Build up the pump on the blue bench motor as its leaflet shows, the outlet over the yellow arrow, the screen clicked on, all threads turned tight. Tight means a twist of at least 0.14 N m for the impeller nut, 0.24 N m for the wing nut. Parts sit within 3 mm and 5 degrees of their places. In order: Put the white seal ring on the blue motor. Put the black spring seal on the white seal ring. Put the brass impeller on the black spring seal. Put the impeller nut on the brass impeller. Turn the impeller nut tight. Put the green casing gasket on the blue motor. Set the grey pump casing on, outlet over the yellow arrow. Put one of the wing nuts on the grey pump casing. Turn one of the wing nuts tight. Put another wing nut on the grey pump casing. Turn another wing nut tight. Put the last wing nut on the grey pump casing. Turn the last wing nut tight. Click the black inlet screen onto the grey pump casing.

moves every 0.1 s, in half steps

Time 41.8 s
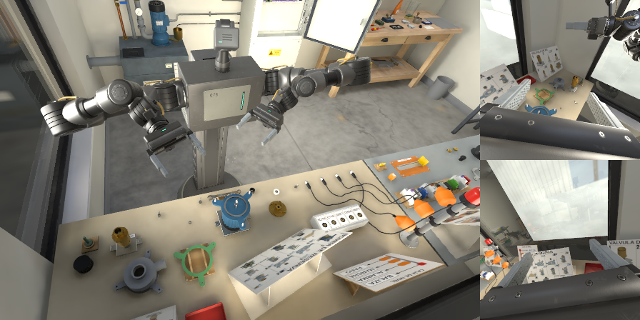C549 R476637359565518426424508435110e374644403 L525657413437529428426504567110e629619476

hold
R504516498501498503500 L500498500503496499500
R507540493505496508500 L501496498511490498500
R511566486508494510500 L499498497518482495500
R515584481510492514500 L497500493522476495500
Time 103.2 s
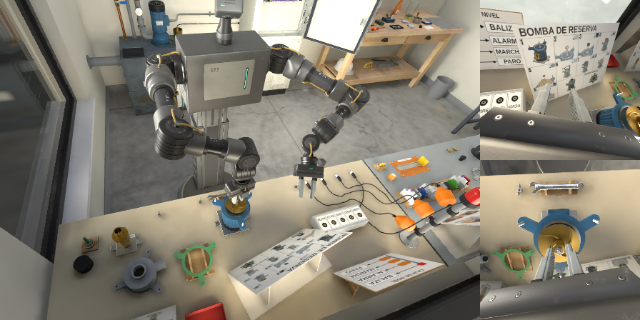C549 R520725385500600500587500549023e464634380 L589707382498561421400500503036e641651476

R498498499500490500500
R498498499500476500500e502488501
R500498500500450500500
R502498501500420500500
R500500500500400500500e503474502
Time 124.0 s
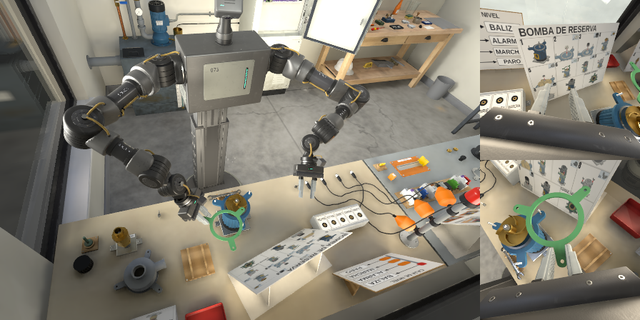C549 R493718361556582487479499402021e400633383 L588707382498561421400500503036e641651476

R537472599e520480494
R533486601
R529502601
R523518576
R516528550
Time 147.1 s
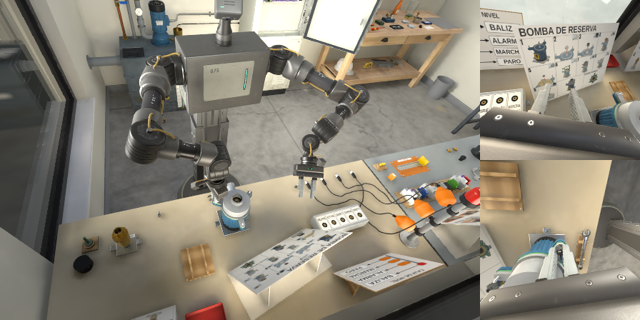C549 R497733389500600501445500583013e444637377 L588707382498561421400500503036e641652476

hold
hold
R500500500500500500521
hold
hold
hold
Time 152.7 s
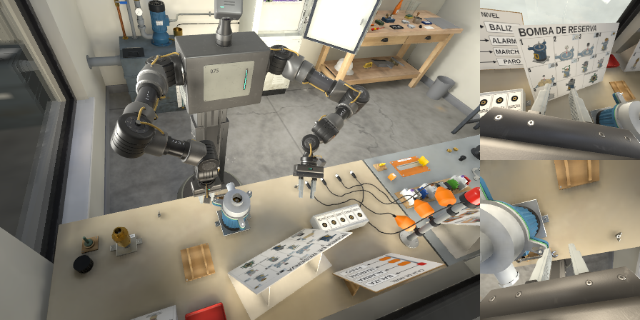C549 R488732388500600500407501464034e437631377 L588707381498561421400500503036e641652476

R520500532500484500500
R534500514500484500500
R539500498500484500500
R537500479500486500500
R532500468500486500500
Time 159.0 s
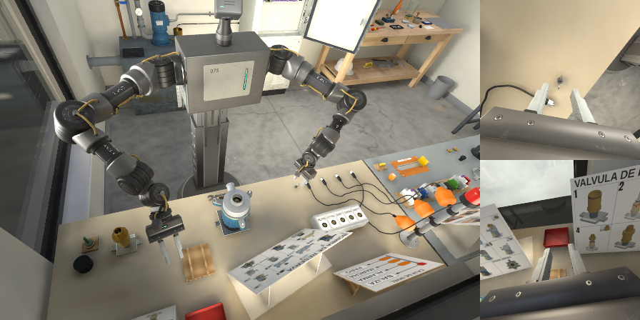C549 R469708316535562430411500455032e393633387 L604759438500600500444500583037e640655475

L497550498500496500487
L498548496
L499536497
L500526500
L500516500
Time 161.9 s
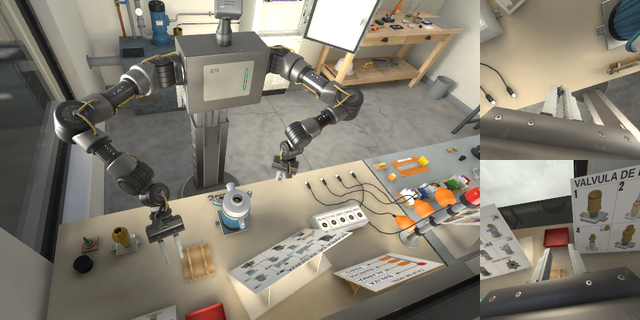C549 R469708316535562430411500455032e393633387 L568730419500600500403500523012e617636445

L414464453500458500500e421466445
L413470454500460500500e418470450
L411476453499460502500e415468455
L411490453499460502500
L416506457500462500500
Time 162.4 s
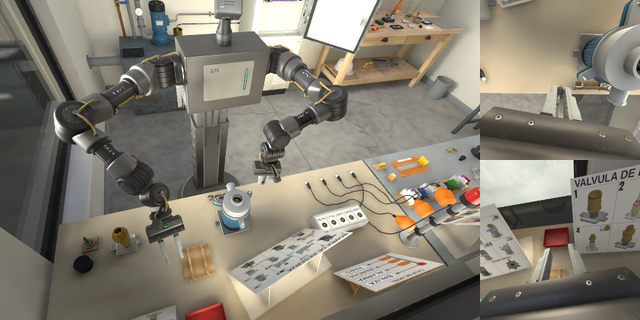C549 R469708316535562430411500455032e393633387 L545724407500600500401500486012e594628432

L434520466500468500500
L457526478498476499500
L480518490
hold
L502500501
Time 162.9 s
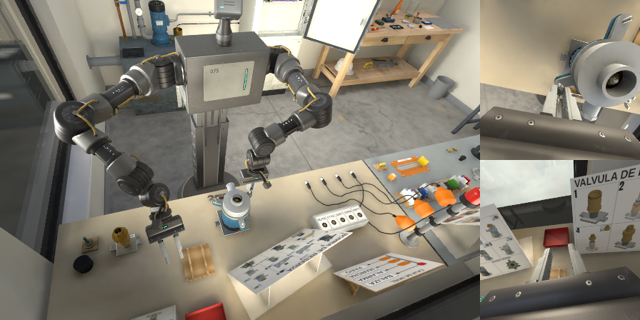C549 R469708316535562430411500455032e393633387 L535728402500600500405500469012e583633428

hold
L500502500
L501508498502498501500
L503514499502496501500
L502512501500484500500
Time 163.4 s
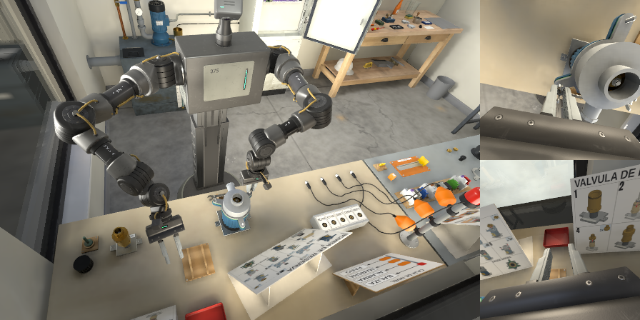C549 R469708316535562430411500455032e393633387 L535729402500600501405500468012e584635428

L502506501500468500500
L502502501500460500500
L502502501500458500500
L502502501500458500500e500492500
Re503496499 L500502500500460500500e495484497
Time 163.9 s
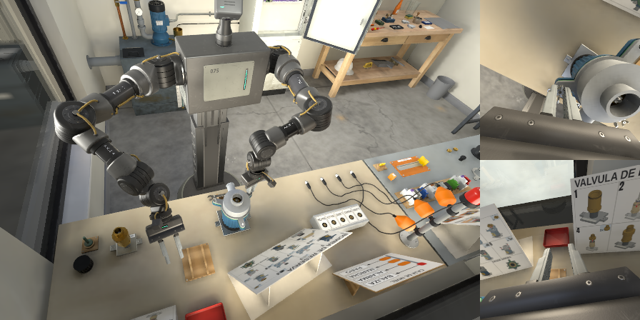C549 R469708316535562430411500455032e393633387 L535731402499600501421500439012e584637428

L500502500500460500500
L499502502500458500500
L500502500500458500500
L501500498500460500500
Re500502500 L501500498500460500500e496490500
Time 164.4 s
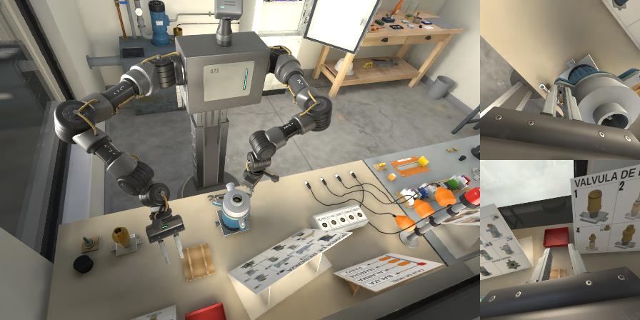C549 R469708316535562430411500455032e393632387 L535731402499600500449500414012e585638428

L501500498500460500500
L500500500500458500500
L502500501500458500500e503502499
L502502501500460500500
L500502500500464500500
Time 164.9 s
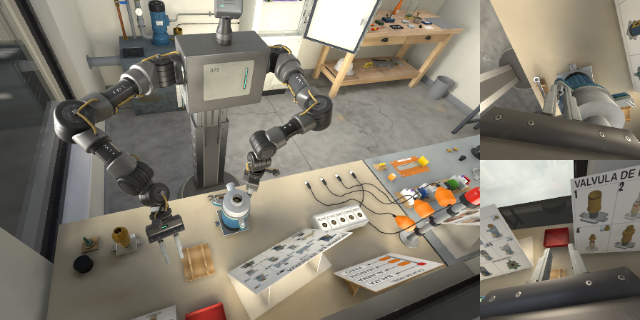C549 R469707316535562430411500455032e393632387 L535731402499600500484500401012e585637428

L500502500499476497500
L500498500
L500498500500498500500
hold
hold
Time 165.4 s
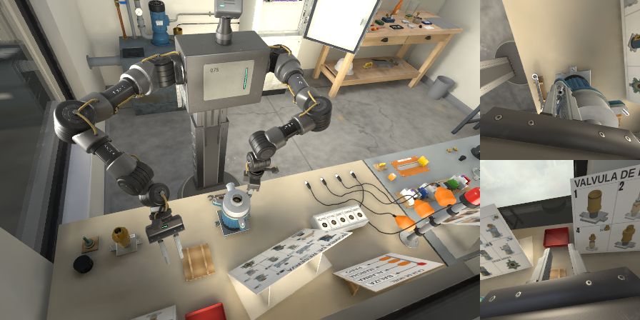C549 R469708316535562430411500455032e393632387 L535731402499600500495500400012e585638428

L502504501
L500510500
L500512500
L500510500500506500500
L502506501500540500500
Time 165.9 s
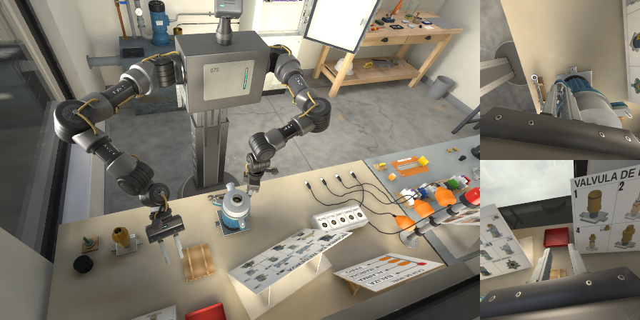C549 R469708316535562430411500455032e393632387 L535733402499600500493500400012e584639428

L501502498500578500500
L500502500500598500500
L500502500499602502500
L500502500499604502500e489470498
L500502500497602501500
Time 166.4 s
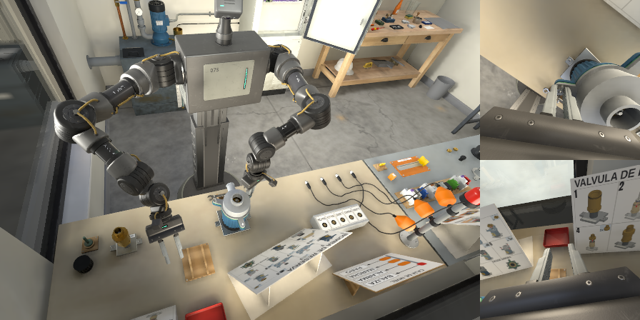C549 R469708316535562430411500455032e393632387 L535733402499600501423500436012e582634427

L500502500498604499500
L500502500500596500500
L502502501500560500500
L502502501500522500500
L502502501500504500500
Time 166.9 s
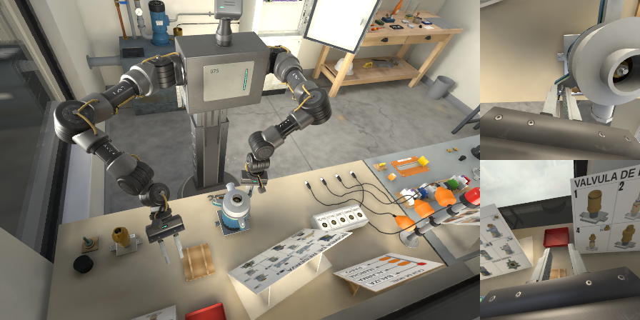C549 R469708316535562430411500455032e393633387 L535733402499600500400499495012e580629427

hold
L502502501500500500521
hold
hold
hold
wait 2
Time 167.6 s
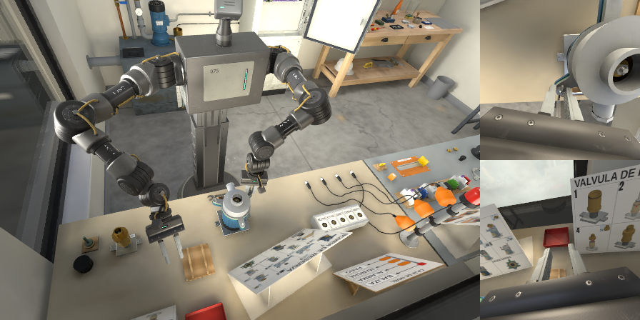C549 R469708316535562430411500455032e393633387 L535733402500600500400500496024e580629427

hold
hold
L501496503500498500500
L509488520500492500500
L518482535500488500500
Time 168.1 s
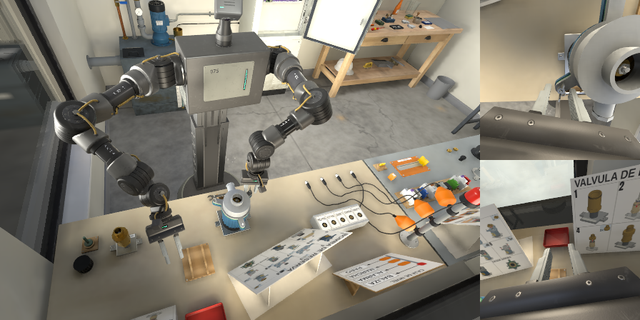C549 R469708316535562430411500455032e393633387 L536733403499600500400500493033e581629427

L528488534500486500500
L534496521500484500500
L533500500500484500500
L532500483500484500500
L523500467500484500500
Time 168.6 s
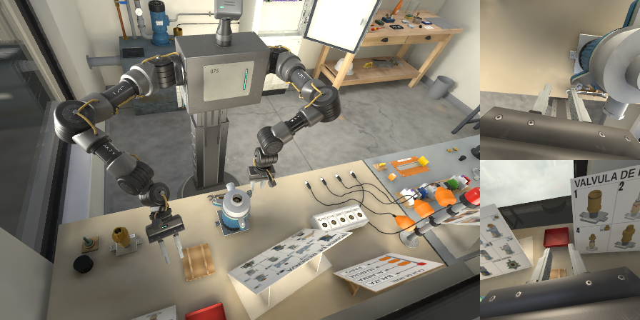C549 R469708317535562430411500455032e393633387 L543731406499600500402499480034e590628430

L511500460500484500500e490500496
L496500457500484500500e475500491
L480500468500484500500
L467500489500484500500
L461500506498484499500
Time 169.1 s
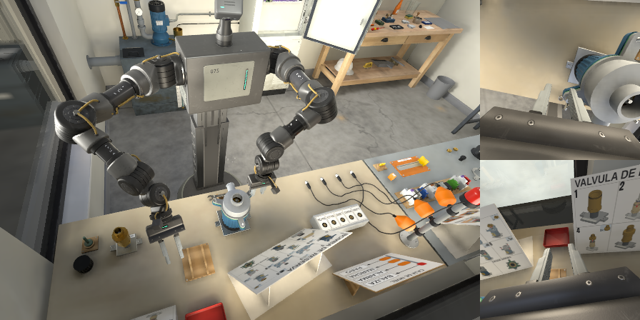C549 R469708316535562430411500455032e393633387 L542731399499600501406500466033e585629428

L463500524498484499500
L471500538500486500500
L482500548501486503500
L498500548501484503500
L518500535500484500500
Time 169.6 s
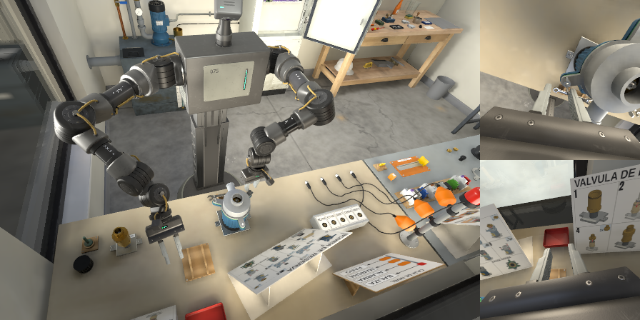C549 R469708316535562430411500455032e393632387 L536731407499600500412499453034e585630428

L529500521501486498500
L538500500501486498500
L538502484500484500500
L529502469500484500500
L517500461500484500500
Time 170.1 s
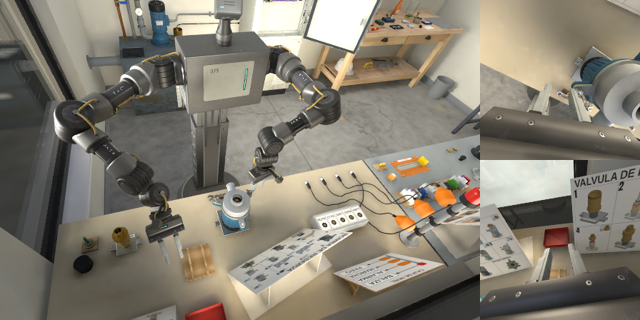C549 R469708317535562430411500455032e393632387 L544731406499600500419499441033e591631430

L497500463500484500500
L479500470500484500500
L465500488500484500500
L457500504500484500500
L458500521500484500500
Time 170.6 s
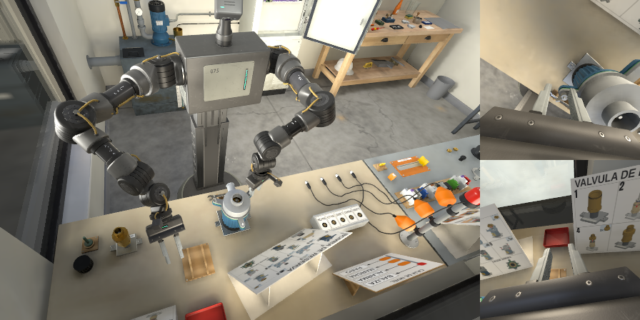C549 R469708316535562430411500455032e393632387 L539731401500600500429500430033e585633428

L464500534500486500500e484498495
L475500543499486502500
L494498543499486502500
L515500533500484500500
L533500519503484499500
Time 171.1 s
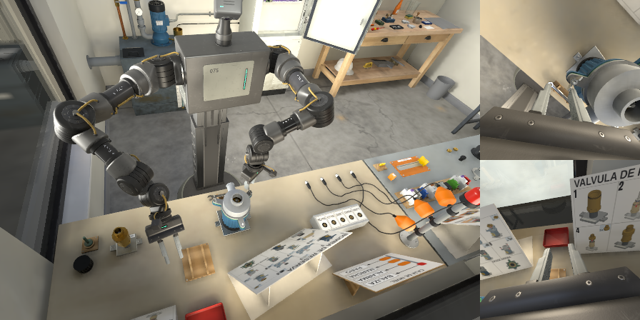C549 R469708316535562430411500455032e393632387 L535731410499600499439499421034e586633428

L542502501503484499500
L542502486500484500500
L533500474500484500500
L520500465500484500500
L496500465500484500500
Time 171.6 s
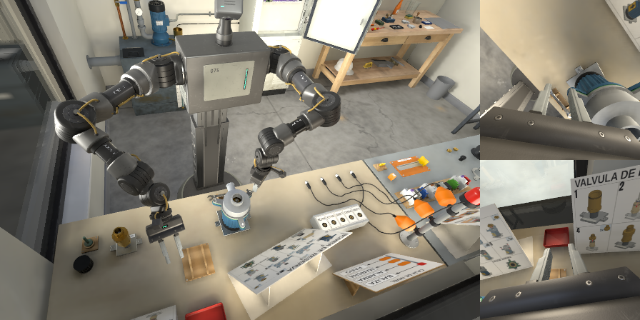C549 R470708317535562430411500455032e393632387 L543731406499600500451500413033e592634430

L478500472498484499500
R498500499 L462500485498484499500
L453500499500486500500
L453498515500486500500
L456498529500484500500
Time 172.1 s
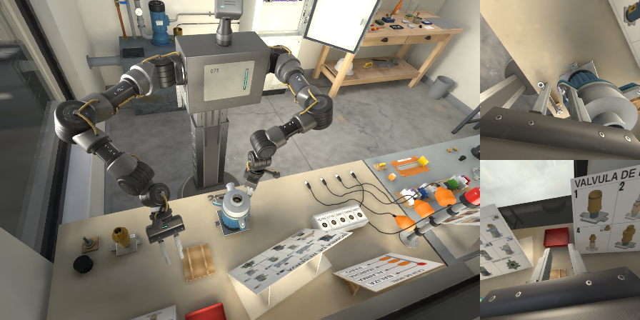C549 R470708316535562430411500455032e393632387 L535732404500600500464500407033e584636428

L475500536500484500500
L495500537500486500500
L519500531500486500500
L534500521502484501500
L543502506502484501500
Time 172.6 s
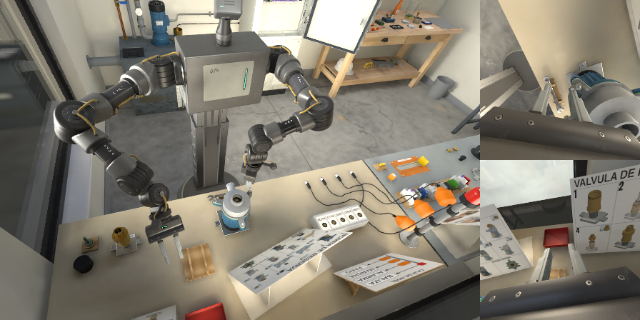C549 R469708316535562430411500455032e393632387 L535732411500600500477500403034e587637429

L544502490500484500500e534496510
L534500476500484500500e520492506
L516498467500484500500
L495500466500484500500
L476500471500484500500
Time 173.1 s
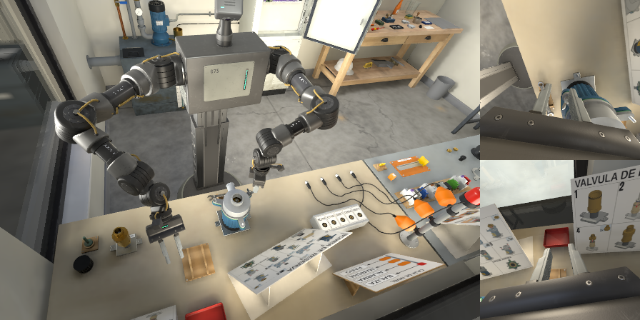C549 R469707317535562430411500455032e393633387 L541732406499600500491500400033e591637430

L460500482500484500500
L455502488498486499500
L473508490
L499514490500498500500
L511512493
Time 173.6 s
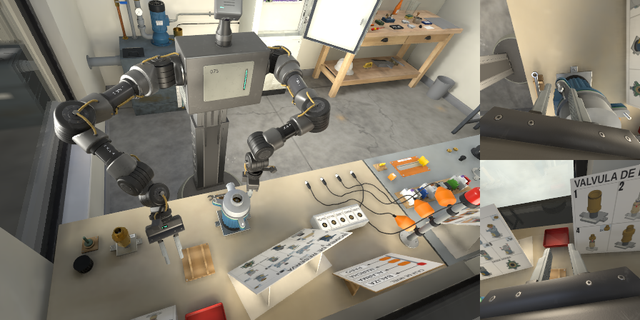C549 R469708316535562430411500455032e393633387 L534733402500600500500500400033e584639428

hold
hold
L499498502499500502466
L499498502
hold
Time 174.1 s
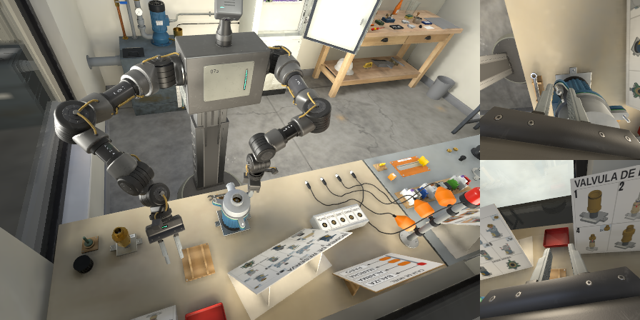C549 R469708316535562430411500455032e393633387 L535734402499600500500500400021e585639428

hold
hold
hold
L500500500501504498500
L500500500500532500500
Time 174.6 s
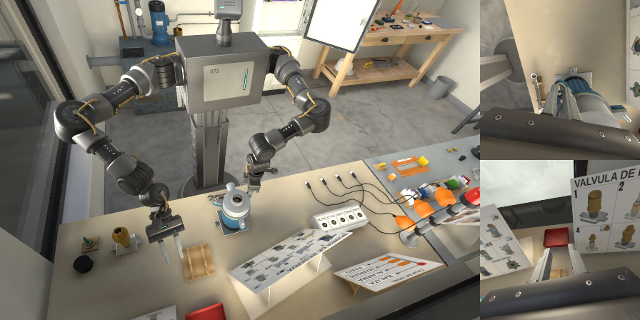C549 R469708316535562430411500455032e393633387 L535734402499600500497500400012e584639428

L500500500500564500500
L500500500498580499500e490476496
L500500500498576499500
L502500501500550500500
L502500501500522500500
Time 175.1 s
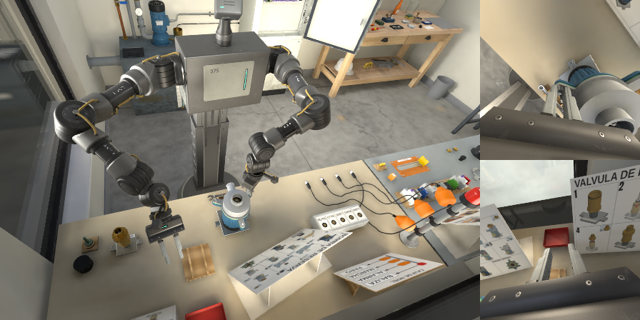C549 R469708316535562430411500455032e393632387 L535734402499600500446500416012e583635427

hold
hold
L500500500500502500520
hold
hold
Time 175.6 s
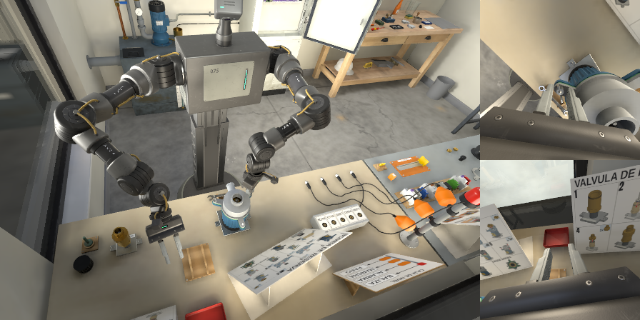C549 R469708316535562430411500455032e393632387 L535734402499600500445500416032e583635427

hold
L500500500
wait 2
R488518523508504503500 L502478501
R475536548517508506504 L502458501
R460554574526510507500 L500446500
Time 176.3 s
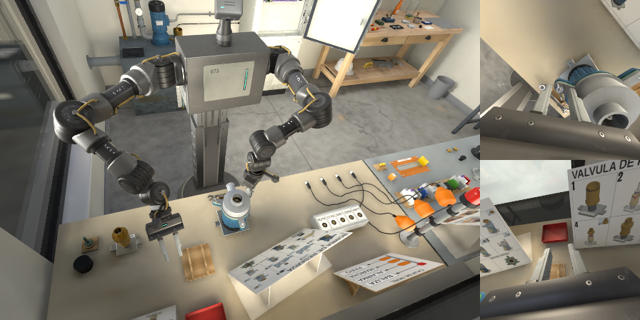C549 R467711321532566433410501457032e392633387 L535730402499600500445500417032e583632428

R453562589532512509507 L503446502498500499500
R449566596534512510500 L522450499495504497500
R451564597535512512504 L548456499491510492500
R451564597535512512500e486520508 L581464499484516488500e546452524
R451564599536512511500 L605466495477520483500
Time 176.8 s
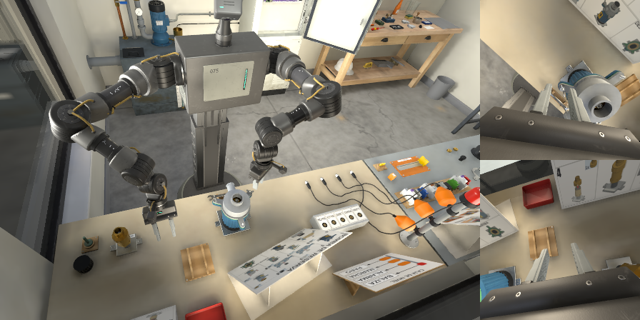C549 R454728345520586452405504468043e388635390 L544718401504600493439497421032e590621431

R450562601536512511500 L615468497474522481500
R449560600535512512500 L615470497475522480500
R450560598535512512500 L615472497475522480500
R451562597534512510500 L616474495474522481500
R454568596534512510500 L616474495474522481500e581484563
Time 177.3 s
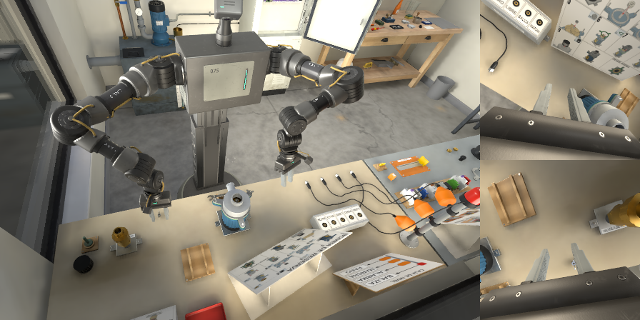C549 R441744371507598479402503480043e385641391 L575710400517593468424492436032e610613444

R456568588533512511500e500542504 L614476496475522480500e578490568
R467558567528510508500 L614476496475522480500e583500578
R477548547520506506500 L615480497474522481500e592516594
R491526522510504504500 L616482495472522480500
L615488497474522481500
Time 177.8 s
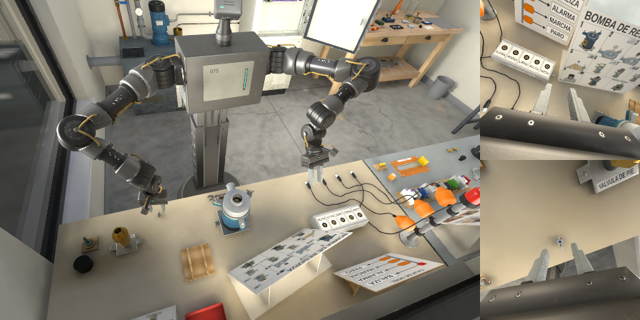C549 R434757386500600500401500488043e386649392 L604704399523579444411493454032e633615466

R502498501500500500500 L614498499474522481500
R500498500 L605508498474522481500
L584518499479518484500e552584613
L556522498483512489500e528566579
L527516495490508494500e512538541
